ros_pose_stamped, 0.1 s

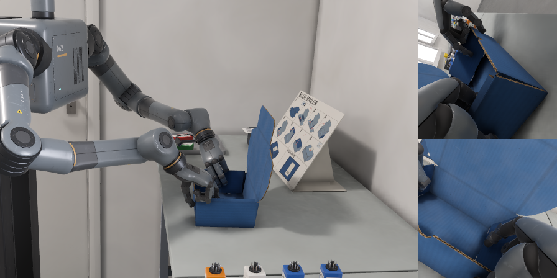R 531 -101 57, 2 17 -98, 97 25 7, 25, tips 22 29 123, 28 97 124, 6 44 73, -13 40 66. L 555 128 42, 46 8 -88, -28 96 -6, 9, tips 17 -37 122, 25 -63 124, 6 -63 124, -14 -43 55. Base. Camera 763 -1370 600, -16 95 -27, 98 18 5
right_pose: {position: {x: 0.5309, y: -0.1011, z: 0.0567}, orientation: {x: -0.607, y: -0.790, z: -0.076, w: 0.043}}
right_gripper: {position: 0.0248}
right_thumb: {thumb_x: 0.0220, thumb_y: 0.0293, thumb_z: 0.1230}
right_index: {index_x: 0.0282, index_y: 0.0973, index_z: 0.1244}
right_middle: {middle_x: 0.0056, middle_y: 0.0439, middle_z: 0.0727}
right_ring: {ring_x: -0.0131, ring_y: 0.0403, ring_z: 0.0657}
left_pose: {position: {x: 0.5554, y: 0.1282, z: 0.0419}, orientation: {x: -0.144, y: 0.960, z: 0.006, w: 0.240}}
left_gripper: {position: 0.0091}
left_thumb: {thumb_x: 0.0165, thumb_y: -0.0374, thumb_z: 0.1224}
left_index: {index_x: 0.0250, index_y: -0.0630, index_z: 0.1235}
left_middle: {middle_x: 0.0056, middle_y: -0.0630, middle_z: 0.1238}
left_ring: {ring_x: -0.0136, ring_y: -0.0431, ring_z: 0.0547}
base: {forward: 0.0000, left: 0.0000, turn_left: 0.000}

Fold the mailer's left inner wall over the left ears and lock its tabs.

right_pose: {position: {x: 0.5278, y: -0.1034, z: 0.0402}, orientation: {x: -0.605, y: -0.791, z: -0.065, w: 0.067}}
right_gripper: {position: 0.0202}
right_thumb: {thumb_x: 0.0228, thumb_y: 0.0331, thumb_z: 0.1223}
right_index: {index_x: 0.0284, index_y: 0.0971, index_z: 0.1245}
right_middle: {middle_x: 0.0056, middle_y: 0.0439, middle_z: 0.0741}
right_ring: {ring_x: -0.0132, ring_y: 0.0405, ring_z: 0.0663}
left_pose: {position: {x: 0.5546, y: 0.1352, z: 0.0146}, orientation: {x: -0.146, y: 0.965, z: 0.013, w: 0.219}}
left_gripper: {position: 0.0000}
left_thumb: {thumb_x: 0.0174, thumb_y: -0.0407, thumb_z: 0.1216}
left_index: {index_x: 0.0250, index_y: -0.0620, index_z: 0.1231}
left_middle: {middle_x: 0.0056, middle_y: -0.0615, middle_z: 0.1235}
left_ring: {ring_x: -0.0134, ring_y: -0.0428, ring_z: 0.0566}
base: {forward: 0.0001, left: 0.0000, turn_left: 0.003}
